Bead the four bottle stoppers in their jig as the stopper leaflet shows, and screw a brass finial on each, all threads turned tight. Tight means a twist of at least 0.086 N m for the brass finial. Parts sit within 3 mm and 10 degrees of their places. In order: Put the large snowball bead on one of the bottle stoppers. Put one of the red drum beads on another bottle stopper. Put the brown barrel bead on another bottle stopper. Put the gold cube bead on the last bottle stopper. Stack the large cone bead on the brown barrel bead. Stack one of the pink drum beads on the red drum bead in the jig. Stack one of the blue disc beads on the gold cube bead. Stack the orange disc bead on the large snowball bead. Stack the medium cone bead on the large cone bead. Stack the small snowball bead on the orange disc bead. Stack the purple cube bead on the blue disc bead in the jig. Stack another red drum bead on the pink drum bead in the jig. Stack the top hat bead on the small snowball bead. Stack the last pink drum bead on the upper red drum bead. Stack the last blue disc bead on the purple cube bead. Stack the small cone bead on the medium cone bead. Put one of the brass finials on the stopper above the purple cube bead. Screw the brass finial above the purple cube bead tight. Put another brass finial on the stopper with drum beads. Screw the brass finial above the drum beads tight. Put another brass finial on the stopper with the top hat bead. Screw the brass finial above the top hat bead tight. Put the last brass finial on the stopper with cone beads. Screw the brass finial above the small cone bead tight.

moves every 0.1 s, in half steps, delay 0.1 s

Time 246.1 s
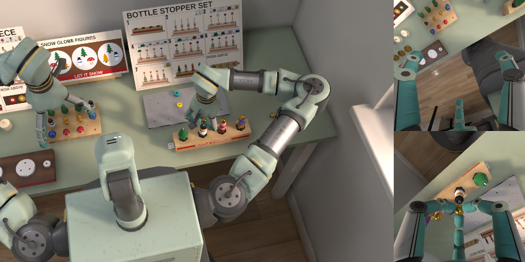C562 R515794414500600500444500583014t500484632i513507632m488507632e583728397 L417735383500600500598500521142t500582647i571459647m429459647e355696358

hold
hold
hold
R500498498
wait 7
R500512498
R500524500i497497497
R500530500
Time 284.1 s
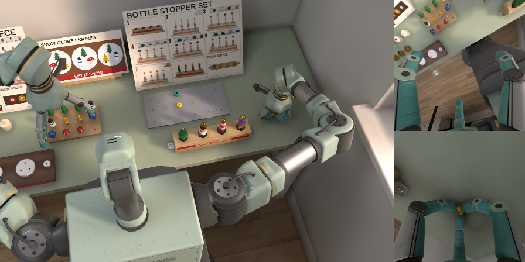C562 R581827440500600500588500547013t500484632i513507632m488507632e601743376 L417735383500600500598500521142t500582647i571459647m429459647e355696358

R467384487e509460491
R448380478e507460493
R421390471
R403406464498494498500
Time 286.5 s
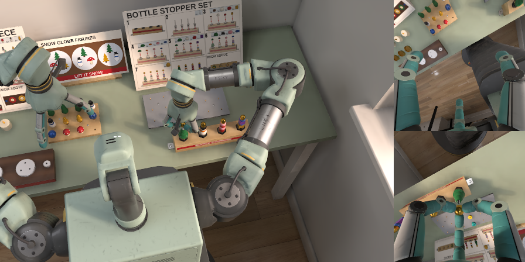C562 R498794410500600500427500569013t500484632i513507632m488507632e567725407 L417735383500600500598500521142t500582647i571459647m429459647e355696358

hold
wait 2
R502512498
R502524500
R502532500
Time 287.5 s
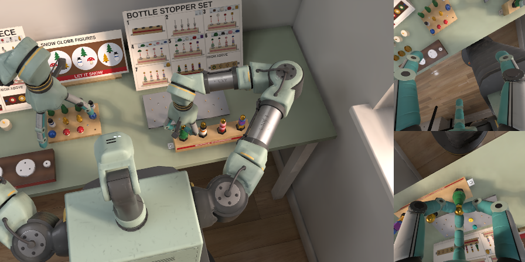C562 R498799411500600500427500569013t500484632i513507632m488507632e567728407 L417735383500600500598500521142t500582647i571459647m429459647e355696358

hold
hold
hold
R500498498500550500500t500505496m506495496
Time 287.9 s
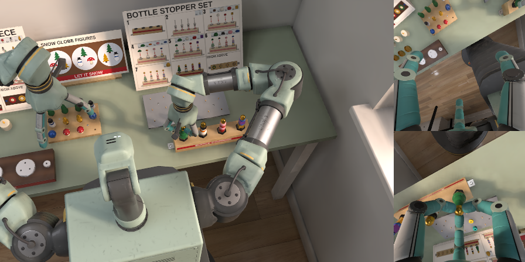C562 R498800410500600500427500569013t500485631i513507632m488507632e567729407 L417735383500600500598500521142t500582647i571459647m429459647e355696358

R500498498500600500500t500506496i493496496
R500498498500642502500
R498498498500656502500
R500498498500660500500t500505497
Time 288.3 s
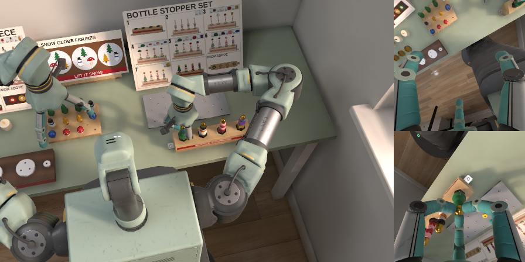C562 R498800410500600500471500596013t500485631i512507632m488507632e567731407 L417735383500600500598500521142t500582647i571459647m429459647e355696358

R500498500500660500500
R500498500500660500500
R500500500502660500500e500550498
R500498500502660500500
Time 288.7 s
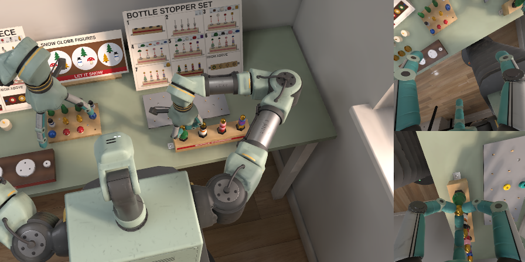C562 R498800411500600500556500583013t500485631i512507632m488507632e568737407 L417735383500600500598500521142t500582647i571459647m429459647e355696358

R500498500500662500500
R500498500500662500500
R500500498500662500500
R500500498500660500500
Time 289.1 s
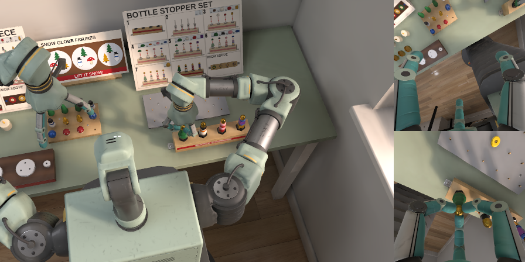C562 R498800411500600500600500508013t500485631i512507632m488507632e568745407 L417735383500600500598500521142t500582647i571459647m429459647e355696358

R500500498500660500500
R500498498500660500500e490550495
R502498498500660500500
R502498498500662500500
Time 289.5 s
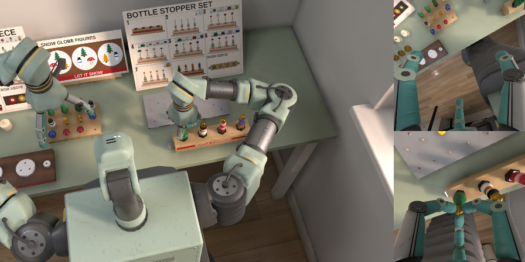C562 R498800411500600500569500427013t500485631i512507632m488507632e567752406 L417735383500600500598500521142t500582647i571459647m429459647e355696358

R502500498500660500500
R502500498500656500500e483548493
R502498498500652500500
R500498496500648500500e490524497
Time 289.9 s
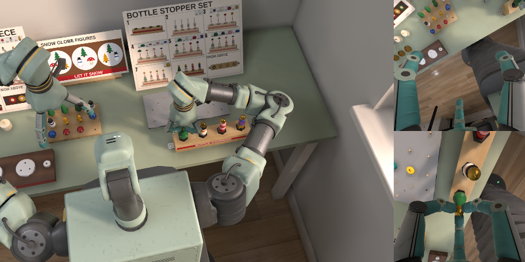C562 R498800411500600500487500401013t500485631i512507632m488507632e566760404 L417735383500600500598500521142t500582647i571459647m429459647e355696358

R500498496500646500500e494512499
R500498496500646498500e498500502
R500500496500646500500e498496502
R500498496500646500500
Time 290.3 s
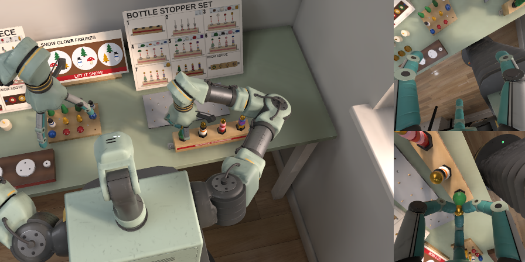C562 R498800411500600500419500442013t500485631i512507632m488507632e565763404 L417735383500600500598500521142t500582647i571459647m429459647e355696358

R500498498500646500500e498504500
R500498498500646500500
R500498498500646500500e492518497
R500498498500638500500t500504498i495497496m505496496
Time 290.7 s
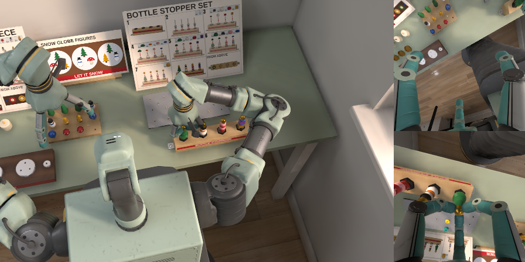C562 R498800411500600500402500519013t500485631i512507632m488507632e564763404 L417735383500600500598500521142t500582647i571459647m429459647e355696358

R500496498t500501499i498499499m502499499e496510498
R500494498500534500500t500499500i501500500m499500500e502486504
R500494498500458500500t500498500i502501500m498501500e513460509
R500496498500400500500
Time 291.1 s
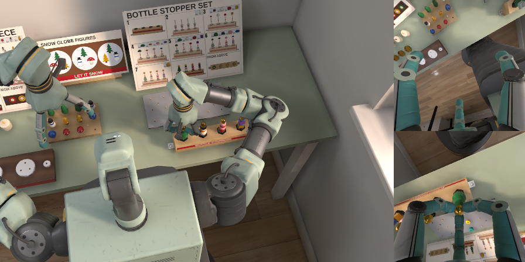C562 R498800411500600500421500561015t500483631i514507632m487508632e563765404 L417735383500600500598500521142t500582647i571459647m429459647e355696358

R500496498500362502500
R500496498500348502500
R500496498500344500500
R500498498500342500500
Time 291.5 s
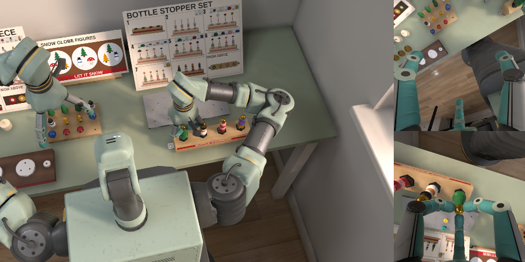C562 R498800411500600500400500493018t500482631i515508632m486508632e566757405 L417735383500600500598500521142t500582647i571459647m429459647e355696358

R500498498500342500500
R500498498500342500500
R500498498500342500500
R500498498500342500500
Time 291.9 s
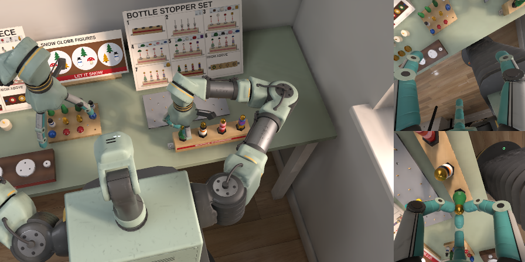C562 R498800411500600500442500419018t500482631i515508632m486508632e568749406 L417735383500600500598500521142t500582647i571459647m429459647e355696358

R500498498500342500500
R500496498500342500500
R502496498500342500500
R502496498500342500500
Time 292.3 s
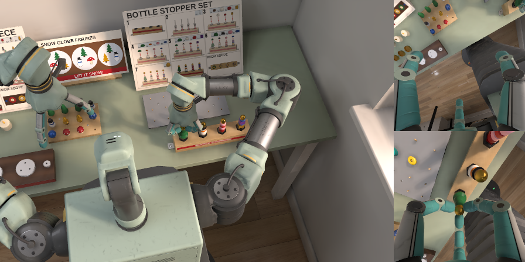C562 R498800411500600500526500403018t500482631i515508632m486508632e568742407 L417735383500600500598500521142t500582647i571459647m429459647e355696358

R500498498500342500500
R500498498500342500500
R500498498500342500500
R500496498500342500500
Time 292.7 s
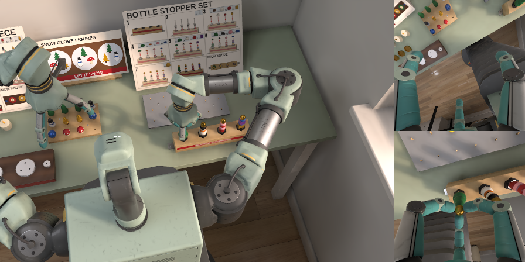C562 R498800411500600500591500458018t500482631i515508632m485508632e568736407 L417735383500600500598500521142t500582647i571459647m429459647e355696358

R500496498500342500500
R500496498500342500500
R500498498500342500500
R500498498500342500500
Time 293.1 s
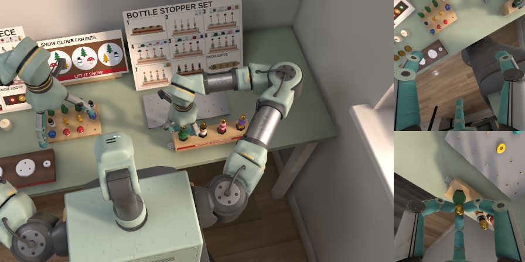C562 R498800411500600500590500543018t500482631i515508632m485508632e567729407 L417735383500600500598500521142t500582647i571459647m429459647e355696358

R500498498500340500500
R500498498500340500500
R500498498500342500500
R502498498500342500500
